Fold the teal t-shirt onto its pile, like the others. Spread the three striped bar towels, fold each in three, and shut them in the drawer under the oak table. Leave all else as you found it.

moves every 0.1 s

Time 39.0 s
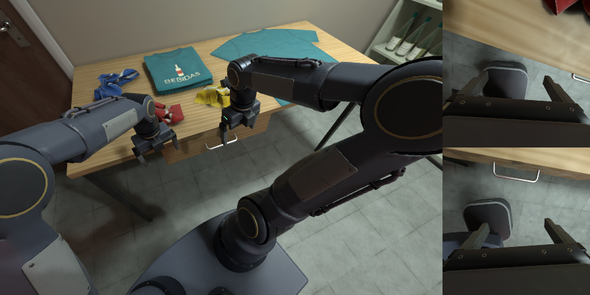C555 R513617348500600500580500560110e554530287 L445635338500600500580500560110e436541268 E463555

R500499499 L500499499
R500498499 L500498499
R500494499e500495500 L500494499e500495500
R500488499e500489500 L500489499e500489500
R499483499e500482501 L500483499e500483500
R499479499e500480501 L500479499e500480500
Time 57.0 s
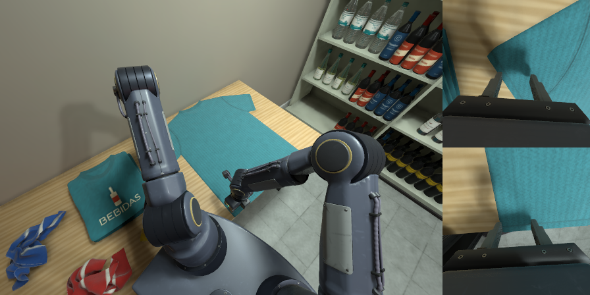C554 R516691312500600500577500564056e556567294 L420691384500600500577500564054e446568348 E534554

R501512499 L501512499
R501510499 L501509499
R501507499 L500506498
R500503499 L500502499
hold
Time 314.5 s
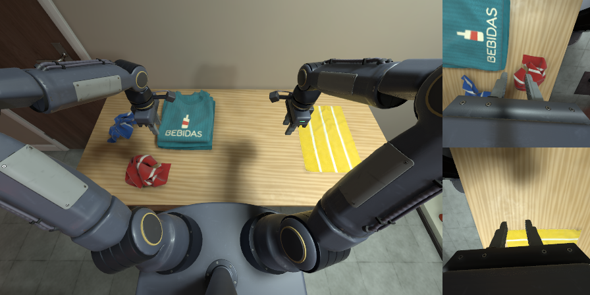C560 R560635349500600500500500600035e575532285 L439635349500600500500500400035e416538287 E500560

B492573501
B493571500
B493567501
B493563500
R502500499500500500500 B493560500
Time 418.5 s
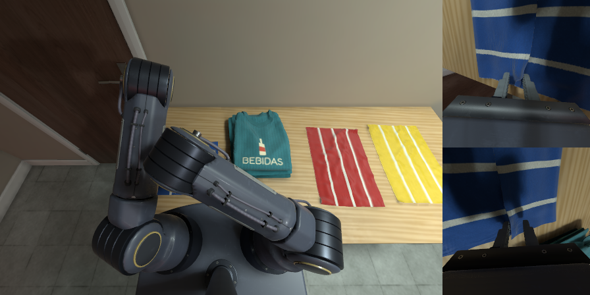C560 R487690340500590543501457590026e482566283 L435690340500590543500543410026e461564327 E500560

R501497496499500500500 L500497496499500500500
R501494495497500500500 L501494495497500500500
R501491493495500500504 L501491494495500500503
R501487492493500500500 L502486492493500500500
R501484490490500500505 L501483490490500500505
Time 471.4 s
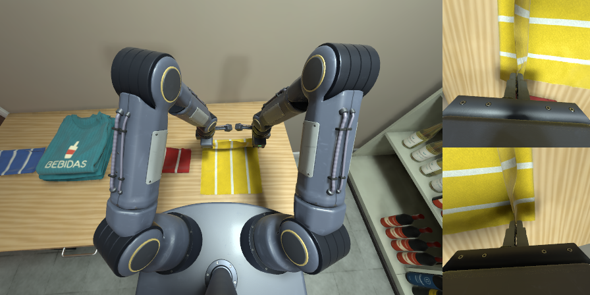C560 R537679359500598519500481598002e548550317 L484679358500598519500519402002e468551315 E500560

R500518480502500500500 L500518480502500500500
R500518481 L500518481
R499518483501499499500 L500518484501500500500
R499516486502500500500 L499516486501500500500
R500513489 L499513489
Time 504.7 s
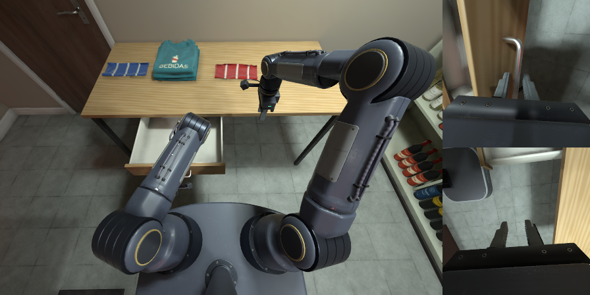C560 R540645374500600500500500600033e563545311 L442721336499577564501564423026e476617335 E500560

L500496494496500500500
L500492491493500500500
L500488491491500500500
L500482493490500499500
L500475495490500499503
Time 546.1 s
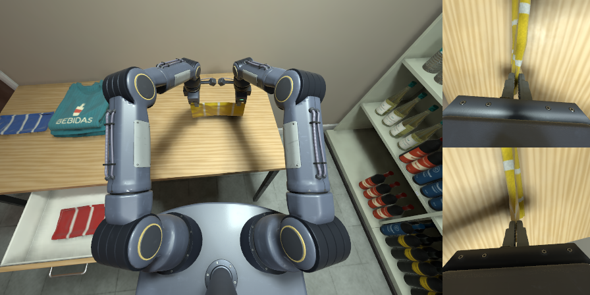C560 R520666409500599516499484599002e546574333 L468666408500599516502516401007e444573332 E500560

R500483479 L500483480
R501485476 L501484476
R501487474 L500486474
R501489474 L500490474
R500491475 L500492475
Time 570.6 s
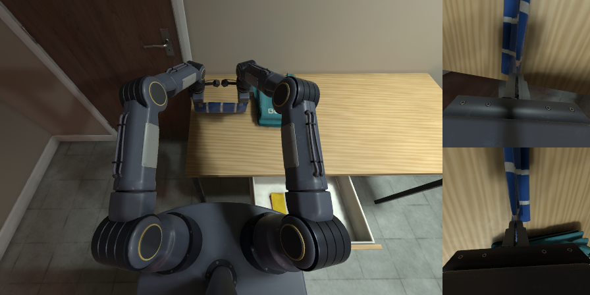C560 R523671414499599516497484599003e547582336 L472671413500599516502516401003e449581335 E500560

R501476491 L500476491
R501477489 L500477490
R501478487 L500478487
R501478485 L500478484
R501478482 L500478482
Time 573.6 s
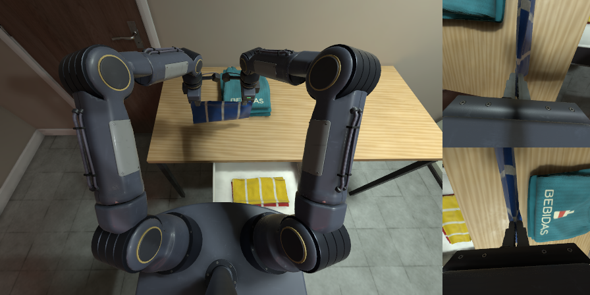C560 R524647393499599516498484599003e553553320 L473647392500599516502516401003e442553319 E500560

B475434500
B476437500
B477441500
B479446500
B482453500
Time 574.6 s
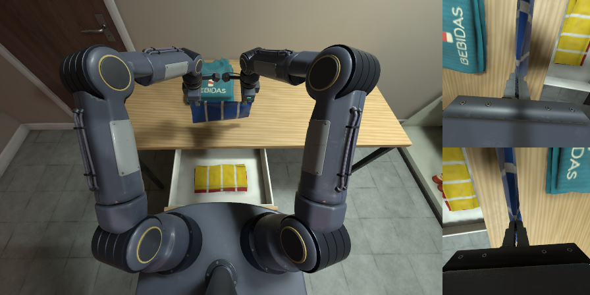C560 R524647393499599516498484599003e553553320 L472647392500599516502516401003e442553320 E500560

B489495500
B475491500
B461485500
L502496495501500501500 B450481499
B445479499
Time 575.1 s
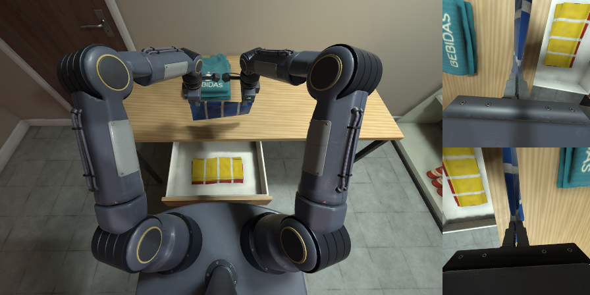C560 R524647392499599516497484599003e554552319 L473647391500599516502516401003e443552318 E500560

L500501500 B444478499
B449480500
B459484500
B471489500
B486495499
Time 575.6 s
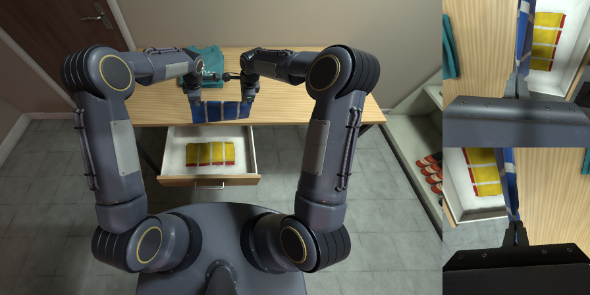C560 R524647394499599516498483599003e553553321 L472647393499599516502516401003e442553321 E500560

hold
hold
hold
hold
hold
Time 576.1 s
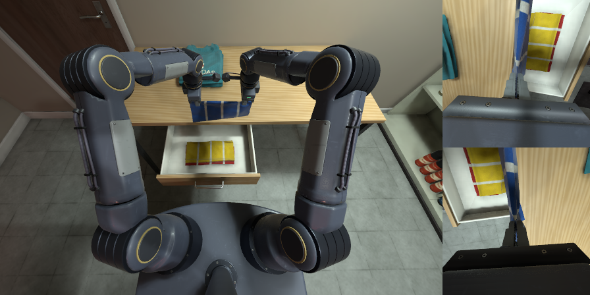C560 R524647393499599516497484599003e554553320 L473647392500599516502516401003e443553319 E500560

hold
hold
hold
hold
hold
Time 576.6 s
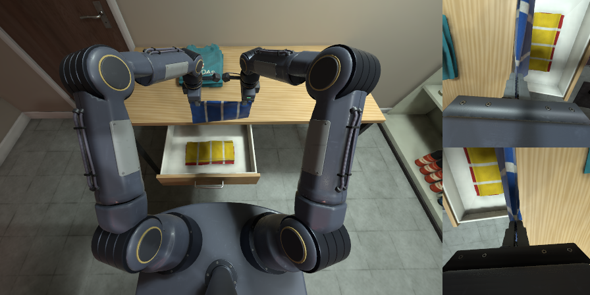C560 R524647393499599516498484599003e554553320 L473647392500599516502516401003e443553319 E500560

hold
hold
hold
hold
hold
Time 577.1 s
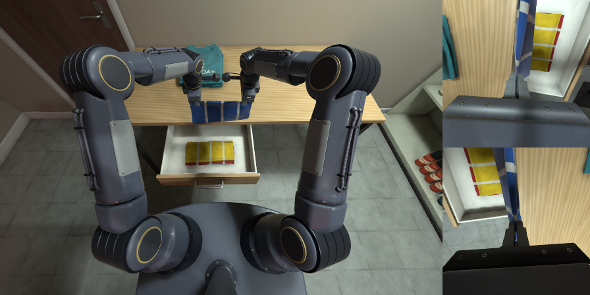C560 R524647393499599516498484599003e554553320 L473647392500599516502516401003e443553319 E500560

hold
hold
hold
hold
hold
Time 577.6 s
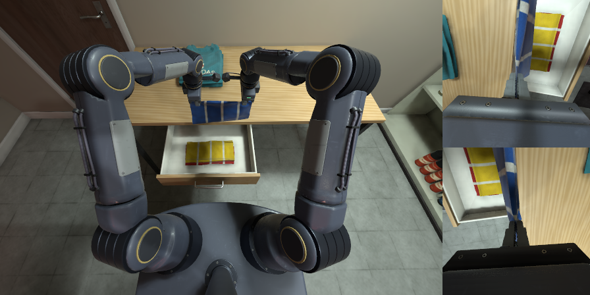C560 R524647393499599516498484599003e554553320 L473647392500599516502516401003e443553319 E500560

hold
hold
hold
hold
hold
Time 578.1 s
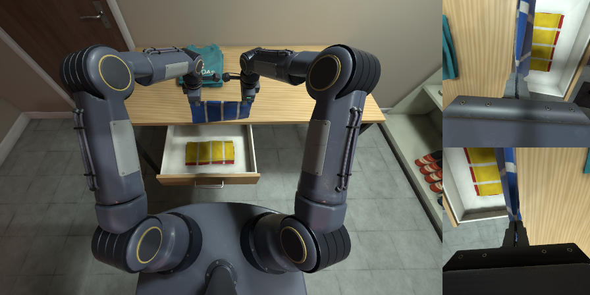C560 R524647393499599516498484599003e554553320 L473647392500599516502516401003e443553319 E500560

hold
hold
hold
hold
hold
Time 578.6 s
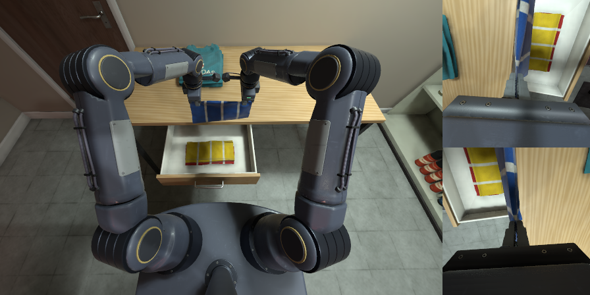C560 R524647393499599516498484599003e554553320 L473647392500599516502516401003e443553319 E500560

R497503499 L497503499
R493507499 L493507499
R489514499 L489513499
R487519499500501500500 L486518500
R486523499 L485523500500501500500
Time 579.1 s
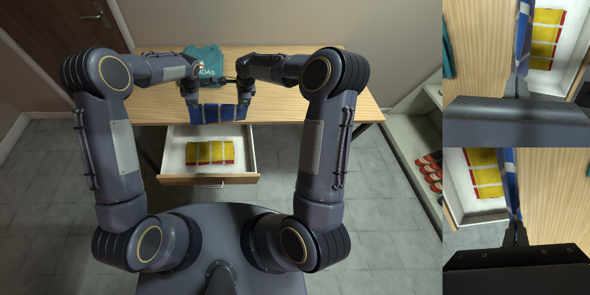C560 R520653393499599516498484599003e551556322 L469652392500599516502516401003e441555321 E500560

R485525499 L484526500
R486527500 L485527500
R487528500500501500500 L487528501
R490528501 L489528501
R491528501 L490529501
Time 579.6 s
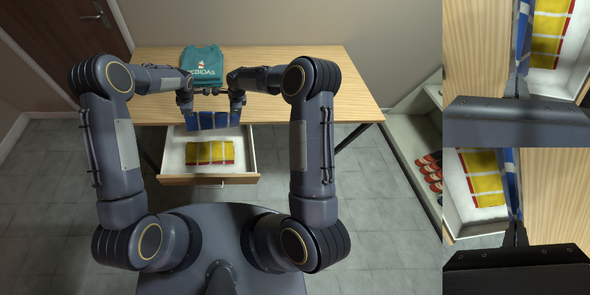C560 R513667393499599516499484599003e545564327 L462667393500599516502516401003e438561325 E500560

R491528501 L491528501
R492529500 L492529501
R492530500 L492529501
R494529501 L493529500
R495528501 L494528500
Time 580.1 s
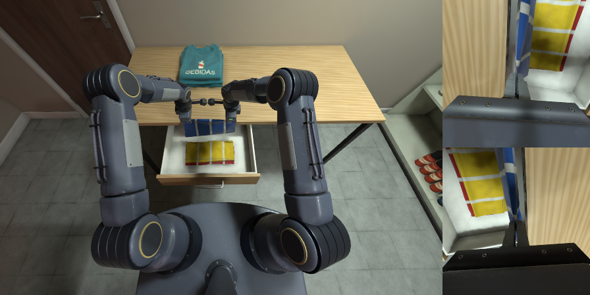C560 R509682394499599516499484599003e540574332 L458682394500599516502516401003e438571330 E500560

R497525501 L496525501
R498520500 L498520501
R499514500 L499514500
R500510499 L499510499
R500508499 L500507498
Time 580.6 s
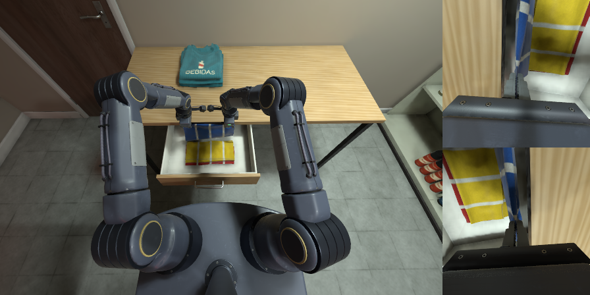C560 R508692395499599516499484599003e537581335 L456692394500599516502516401003e438578333 E500560

R501509498 L500509497
R501510496 L500511496
R500511494 L500511495
R500510492 L500509492
R500508489 L500508488
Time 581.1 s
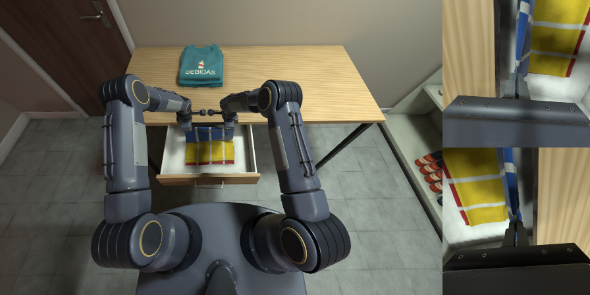C560 R508698393499599516499484599003e536584336 L456698392500599516502516401003e438580334 E500560

R501506485 L500507485
R501506483 L500506484
R501506483 L500506483
R501507484 L500506484
R501508485499500499500 L501507485499501500500
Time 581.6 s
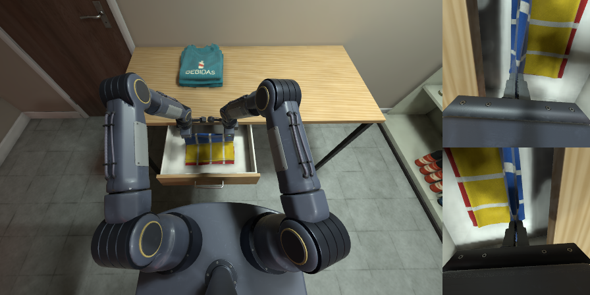C560 R508701386499599516499484599003e535582335 L456702385500599516502516401003e440579334 E500560

R501508485 L501508486
R500509486499500500500 L500509486499500500500
R500509486499500500500 L500509485499500500500
R501509486498500500500 L500509486498500500500
R501509487 L500509487
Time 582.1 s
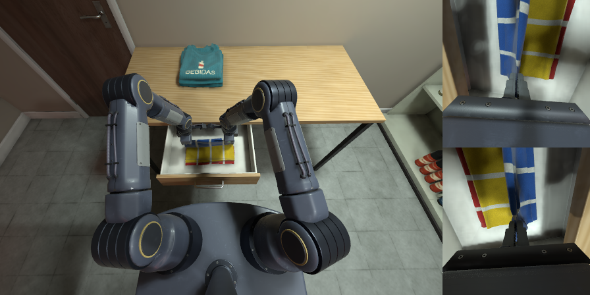C560 R508706379500599514499486599003e532583335 L456706378500599513501513401003e441580335 E500560

R501510487499500500500 L500510487499500501500
R501510487499500500500 L500510487499500501500
R501510487498500500500 L501510487498500500500
R500511487498500500500 L500510487498500500500
R500511487498500500500 L500511487498500500500
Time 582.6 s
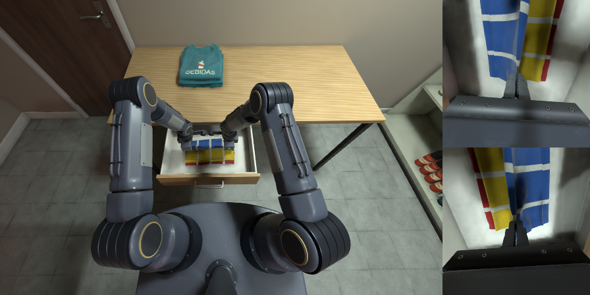C560 R508712372500599511499489599003e531585335 L457712372500599511501511401003e443582336 E500560

R500510487498500500500 L500510487498500500500
R501511487497500500500 L500511487498500500500
R501511487497500500500 L500511487497500500500
R501511487497500500500 L501511487497500500500
R501510488 L500509489497500500500
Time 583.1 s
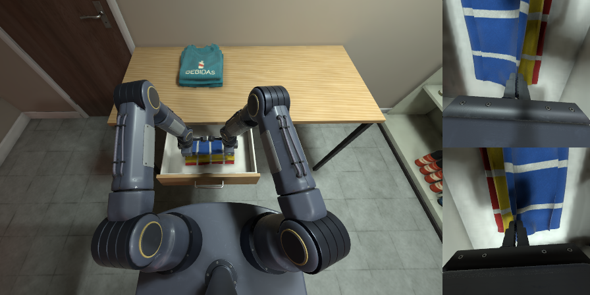C560 R508718366499600506499494600003e530589336 L457718366500600506501506400003e443586337 E500560

R501509489498500500500 L500509489
R500507492498500500500 L500507491498500500500
R500504494498500500500 L500505494
R501502496 L500502497
hold
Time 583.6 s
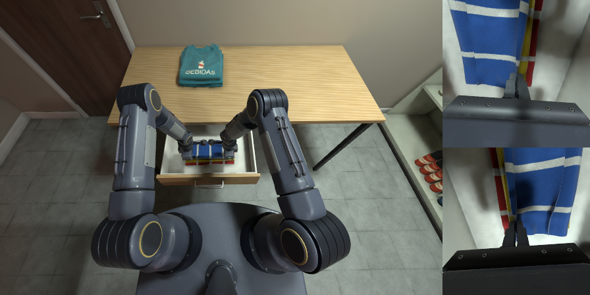C560 R508721363499600503499497600003e530591336 L457722362500600504501504400003e444589338 E500560

R501500499
hold
R500499500500500499519 L500499499499500500519
L500498500
R500498500
R501498498 L500498498
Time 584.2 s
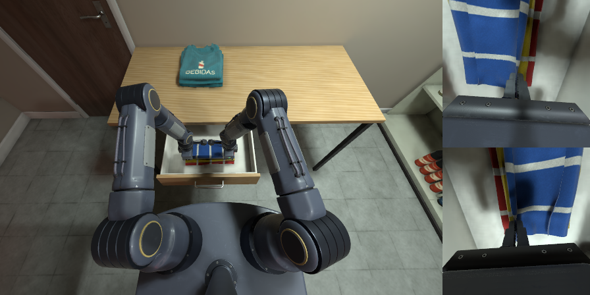C560 R508721363500600503499497600003e530591336 L457721362500600503501503400003e443589338 E500560

R501497497 L500498497
R500497496 L501497496
R500498496499500500500 L501497496
R500498496 L501498496
R501498496 L500498496499500500500
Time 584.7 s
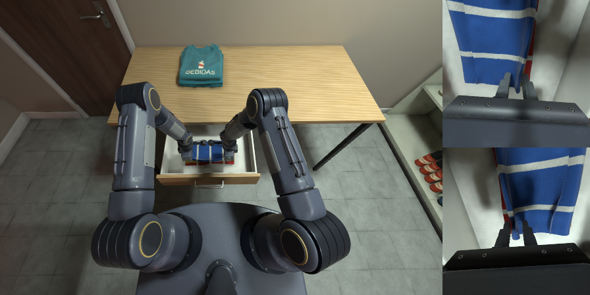C560 R508721361500600502499498600022e530590336 L457721361500600503501503400022e443588337 E500560

R500498494 L500498494
R500499491499500500500 L500499491
R500499490 L501499489499500500500
R501499490 L501499490
R501499490499500500500 L500499490499500500500
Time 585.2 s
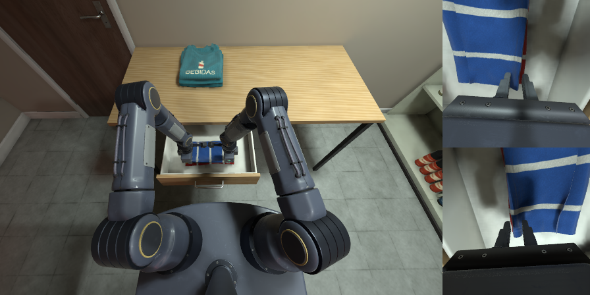C560 R508720358500600501499499600022e529589336 L457720357500600501501501400022e444586337 E500560

R500498491 L500499490
R500494493 L500494493
R500489496 L501489497
R500483499 L501483500
R500480500 L501479500
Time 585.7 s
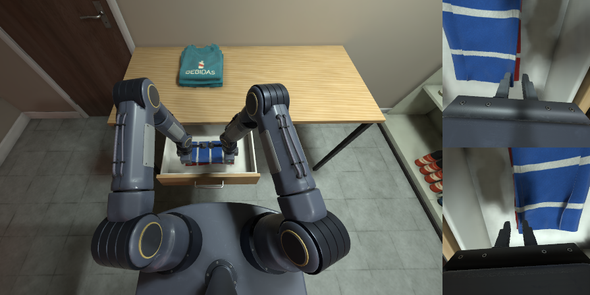C560 R508716355500600500499500600022e529585334 L457716355500600500501500400022e444582336 E500560

R500479503501500500500 L500478503501500500500
R500479507503500501500 L500479507502500501500
R500480514503500500500 L500481514503500500500
R501482521503500500500 L500482521503500500500
R500485526503500500500 L499485525503500500500
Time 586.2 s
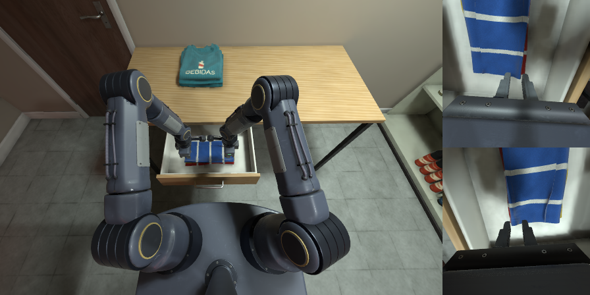C560 R508706361500600504499496600022e532577333 L457706360500600504501504400022e442575333 E500560

R500489526503500500500 L500488526503500500500
R500492523503500500500 L500492523503500500500
R500495517 L501495518
R500497509 L500498509
R500499503501500500500
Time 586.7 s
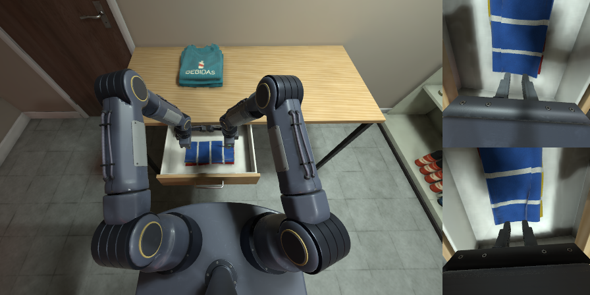C560 R508703371500600507499493600022e534578333 L456703371500600507501507400022e439575333 E500560

hold
L501499499
hold
hold
hold
L501499499
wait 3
R500501502 L499501503501500500500
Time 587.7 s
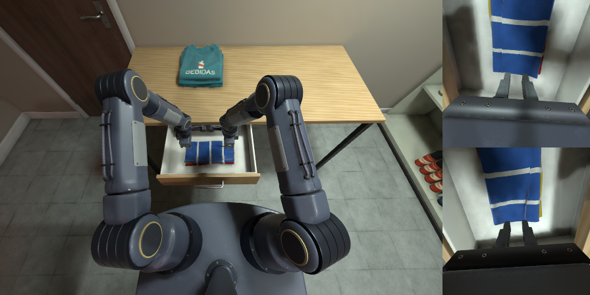C560 R508703372500600508499492600022e534578333 L457703371500600508501508400022e440575333 E500560

R500504505501500500500 L497503506502500500500
R499507507502500500500 L494507510502500500500
R498510509503500500500 L493509513502500500500
R498512510503500500500 L493512514503500500500
R498514510503500500500 L493514514503500500500
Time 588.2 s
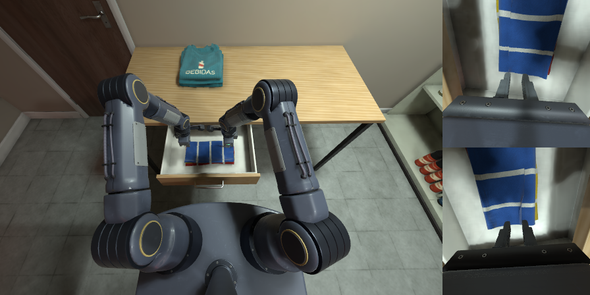C560 R507707376500599511499489599022e532583335 L454707377500599511501511401022e438580335 E500560

R499515509503500500500 L492516511503500500500
R499515507503500500500 L494517509503500500500
R499515504503500500500 L495517506503500501500
R499514503 L496516505503500500500
R499512501502500501500 L497514502502500500500
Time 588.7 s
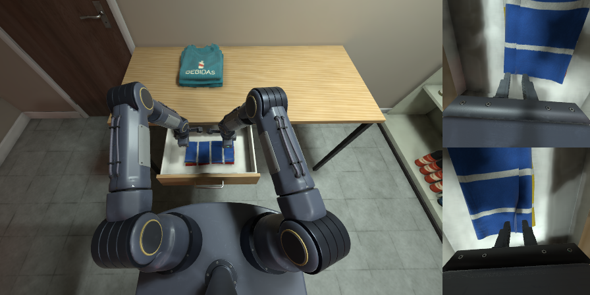C560 R506715379500599516499485599022e529590336 L451716381500599516501516401022e438588337 E500560

R500508501 L498510501
R500505499501500500500 L500504500
L500501499501500500500
hold
hold
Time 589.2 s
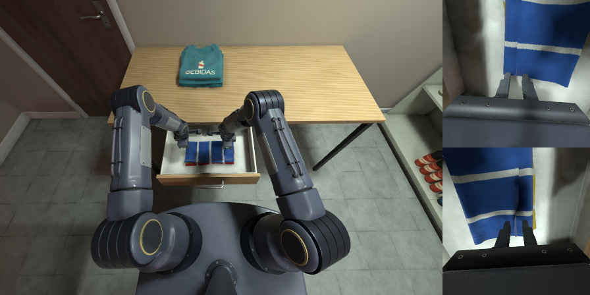C560 R506718380500599517499483599022e528592336 L450719382500599517501517401022e438591338 E500560

R501500499 L501500499
R501502499 L501502499
R501504499 L500504499
R500506499499500500500 L500506499
R500506498 L500506499499500500500
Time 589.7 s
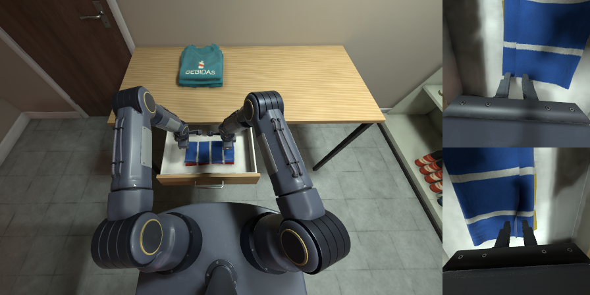C560 R506720380500599517499483599022e528594336 L450721382500599517501517401022e438593338 E500560

R500506498 L500506500
R501505499 L500505499
R501504499500500500495 L501503499500500500495
L501501500
R500500500500500500491 L500499501500500500491
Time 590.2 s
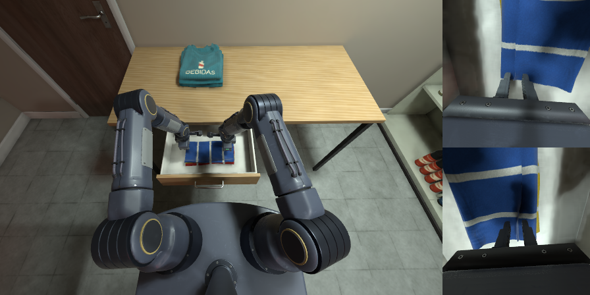C560 R506722379500599516499484599022e528596337 L450723382500599516501516401022e438595338 E500560

R500499501 L500499501
R500499501500500500480 L500499501500500500478
L501499501
R500499500 L500499501
R500499500 L500499501
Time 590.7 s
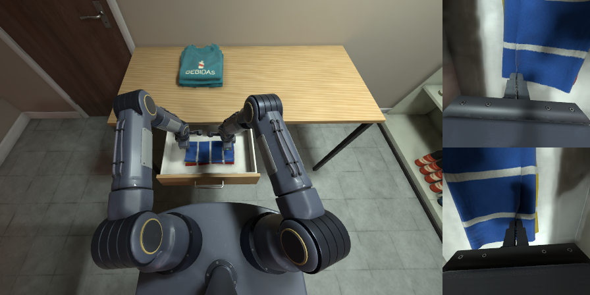C560 R506722380500599516499484599002e528597337 L450723383500599516501516401002e437596338 E500560

R500499501 L500499501
L501499501
hold
hold
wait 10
R501498500 L500498500
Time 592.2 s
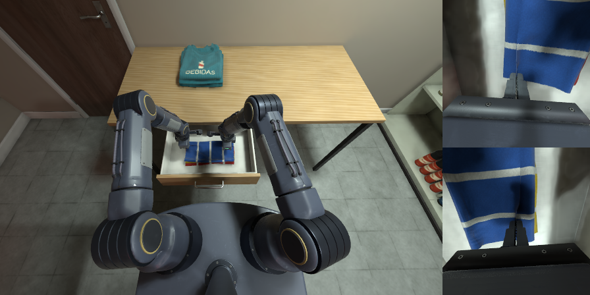C560 R506722381500599516499484599002e529597337 L450723383500599516501516401002e437596338 E500560

R501497501501500500500 L500497501501500500500
R501496503 L500496502
R500495504502500500500 L501495502502500501500
R500495505 L501495503502500501500
R500496506502500500500 L500496503502500500500
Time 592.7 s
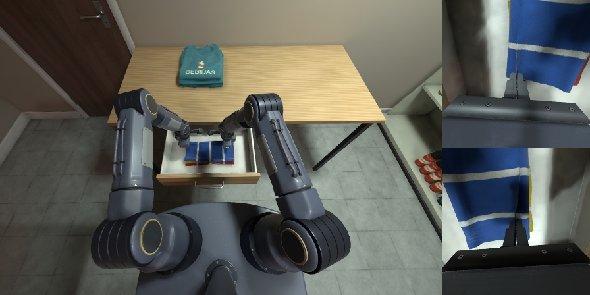C560 R506720383500598518499482598002e528596337 L450721385499598518501518402002e439595338 E500560

R501497507502500500500 L499498504502500500500
R500497508503500500500 L500498505503500500500
R500498508503500500500 L501499505503500500500
R500498507503500500500 L500499504502500500500
R501499505 L500499504502500500500
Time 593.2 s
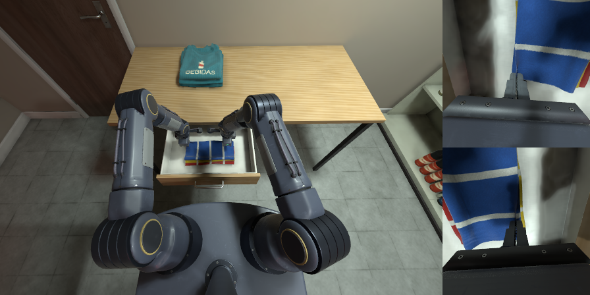C560 R506719387500597522499478597002e528596337 L450721388500598522501522402002e439595338 E500560

R500499504
L501499501
hold
R501499499
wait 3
R500499499501500500513 L500499499500500500513
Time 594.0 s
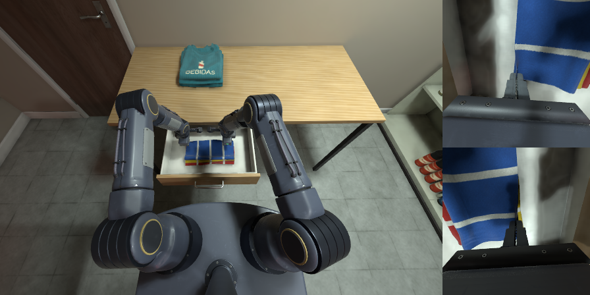C560 R506719388500597522499478597002e528597337 L450721388500597523501523403002e439595338 E500560

L500498498
hold
hold
hold
hold
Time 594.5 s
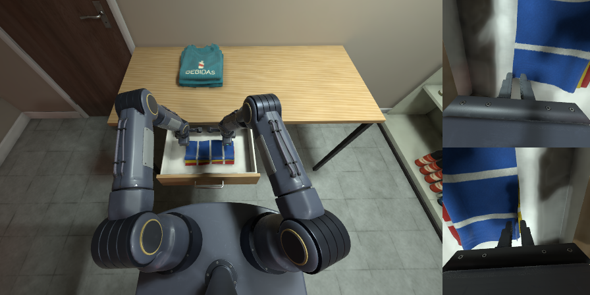C560 R506719388500597523499477597015e527597337 L450721388500597523501523403015e439595338 E500560

hold
R501498498
L501498499
R500498499
L500498499
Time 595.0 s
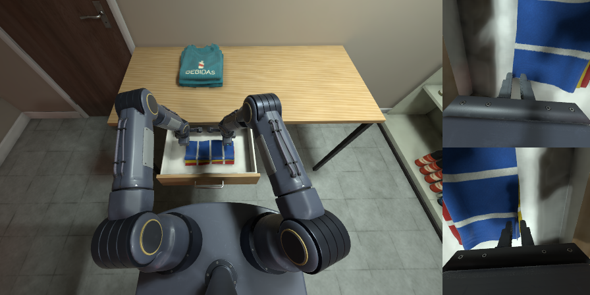C560 R506719388500597523499477597015e527596337 L450721388500597523501523403015e439594338 E500560

R500498499 L500498499
R500496498499500500500 L500496499
R500491497 L501491498499500500500
R501486496498500501500 L501485496
R501480495498500500500 L501479494498500500500
